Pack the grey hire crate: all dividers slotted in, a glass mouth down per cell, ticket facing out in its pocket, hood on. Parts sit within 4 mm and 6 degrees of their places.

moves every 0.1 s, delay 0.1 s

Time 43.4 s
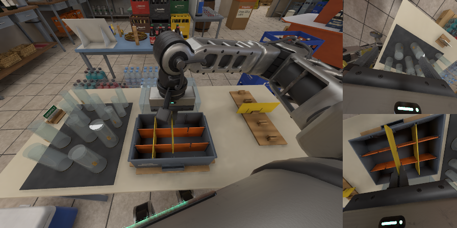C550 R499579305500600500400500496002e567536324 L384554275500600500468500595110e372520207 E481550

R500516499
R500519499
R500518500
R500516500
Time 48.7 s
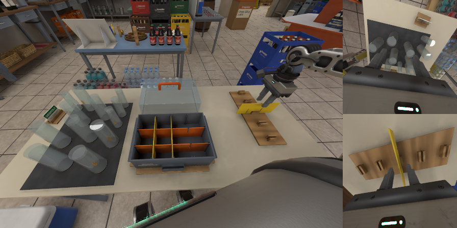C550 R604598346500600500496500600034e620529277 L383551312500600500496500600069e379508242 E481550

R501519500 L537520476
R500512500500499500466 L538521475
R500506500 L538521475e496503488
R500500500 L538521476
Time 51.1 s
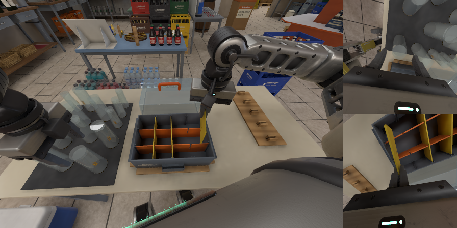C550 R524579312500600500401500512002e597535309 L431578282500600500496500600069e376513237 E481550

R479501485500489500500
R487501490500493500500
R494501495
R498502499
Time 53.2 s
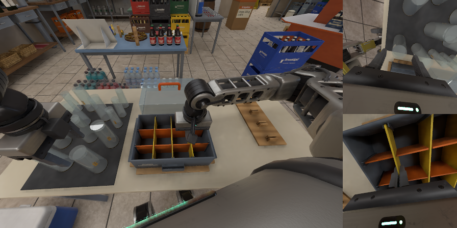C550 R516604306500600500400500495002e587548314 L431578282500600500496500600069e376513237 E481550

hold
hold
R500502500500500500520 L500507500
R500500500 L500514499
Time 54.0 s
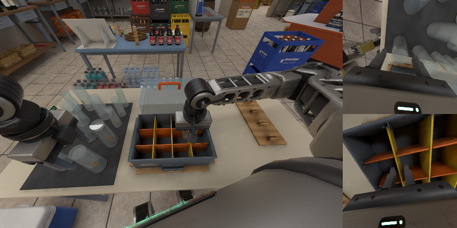C550 R516603306500600500400500495022e587546314 L431584281500600500496500600069e375516238 E481550

R514459510500510500500
R526468518500518500500 L500500500
R537480524500524500500 L500491500
R543490526500528500500 L502480501
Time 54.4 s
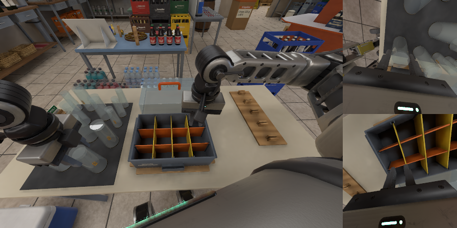C550 R520586309500600500400500506022e594537312 L431588281500600500496500600046e375518239 E481550

R546494524500531500500 L512469504e507481508
R548495520500531500500 L523462507
R550495516500531499500 L531462509
R551495511500531499500 L536465510
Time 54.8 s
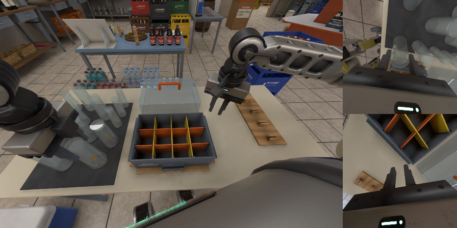C550 R542581321499600500415499553022e610533296 L436576283500600500496500600046e378511242 E481550

R551494506500531500500 L540470511
R552494501500531500500 L544476512e532477533
R552495497500531500500 L546485513e536480534
R549495493500529500500 L548493514e539487535
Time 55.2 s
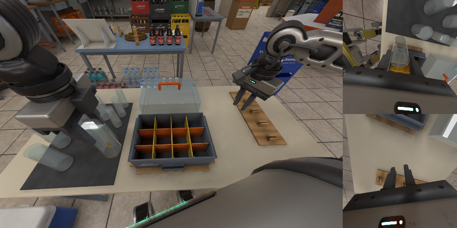C550 R564578324500600500450500587022e620529278 L454562288500600499496501600046e390500256 E481550

R543496491500525499500 L549498514e541492534
R535497491500520499500e505497470 L549500514e543494530
R525497493500514500500 L549500514e545496526
R516498496500509500500 L549500514501500500500e546498523
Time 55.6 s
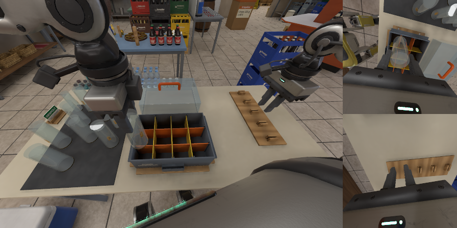C550 R584577320500600500487500599022e624525260 L475561294500600499496501600046e408496271 E481550

R508499498500505500500 L549499514e546500520
R504500499 L547499514e545502516
L541500512e539503511
L532501510e531503508
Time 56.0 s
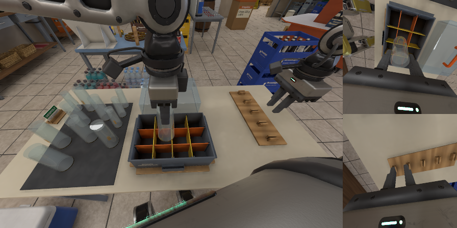C550 R588576319500600501496499600022e625525256 L497561300499600500496500600046e429496280 E481550

L520503507e520504505
L510506504e510504503
L504506502
L501503501
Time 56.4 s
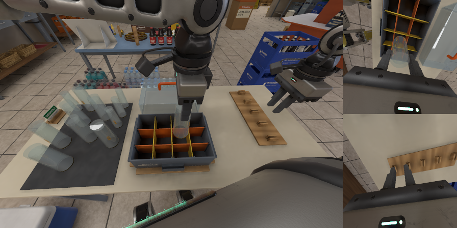C550 R588576319500600500496500600022e625525256 L507562303500600500496500600046e439497282 E481550

hold
hold
hold
L499507500
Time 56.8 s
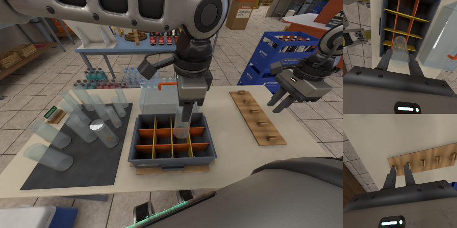C550 R588576319500600501495499600022e625525256 L508563303500600500496500600046e439498283 E481550

L499516500500500499500
L500522500
L500525500
L500531499e504512505
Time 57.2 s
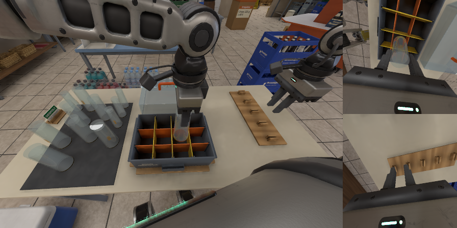C550 R588576319500600501495499600022e625525256 L507571303501600500496500600046e439501284 E481550

L500534500e505513505
L500530500e504513505
L499524500e503511504
L499516500
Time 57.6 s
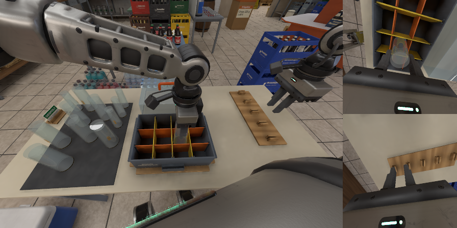C550 R588576319500600501495499600022e625525256 L507585303501600500496500600046e440507286 E481550

L500509499
L500504500
hold
hold
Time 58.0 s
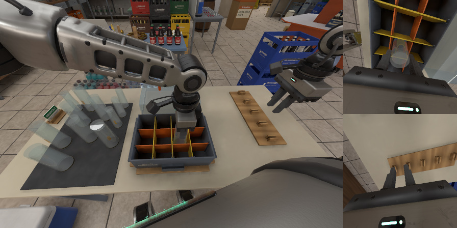C550 R588576319500600501495499600022e625525256 L507588303501600500496500600046e441509287 E481550

L500503499500500500510
hold
hold
hold
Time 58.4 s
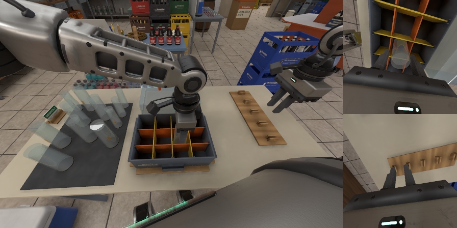C550 R588576319500600500495500600022e625525256 L507589303501600500496500600056e441509287 E481550

L500494500
L500485501
L499473501
L498460501500499500500
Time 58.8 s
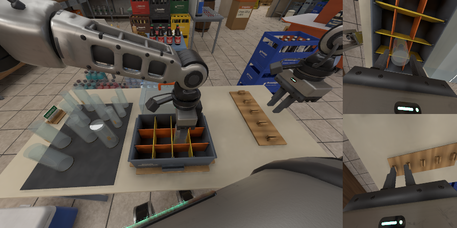C550 R588576319500600501495499600022e625525256 L507584303501600500496500600056e440508287 E481550

L489458503500497500500e488478491
L475465508500494500500e477480489
L463477513499491500500
L455490516499489500500
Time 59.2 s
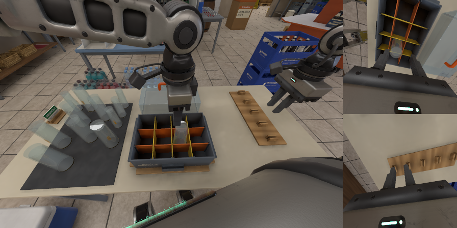C550 R588576319500600501495499600022e625525256 L500568306501600500489500599056e434500283 E481550

L452499517500489501500
L452501516500488501500e467500488
L452500516500488500500e469500487
L452500517500488500500e470502486
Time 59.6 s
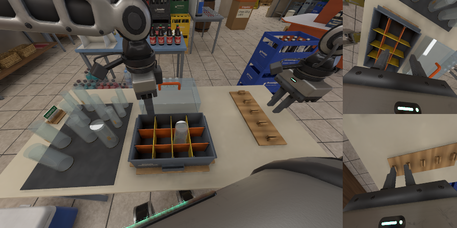C550 R588576319500600501495499600022e625525256 L479567313501600500472500596056e419500278 E481550

L451501517500488501500e473504487
L451500517500488501500e476504487
L452500517500489500500e478504487
L452500517500489500500
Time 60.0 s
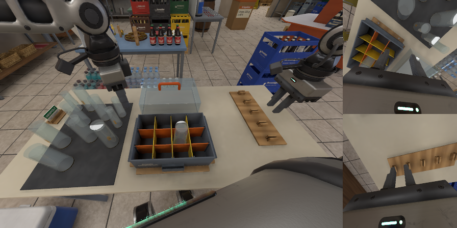C550 R588576319500600501495499600022e625525256 L457567320500600500455500589056e406501272 E481550

L454506516500489501500
L458517514500489501500
L470525510500492500500
L484529505
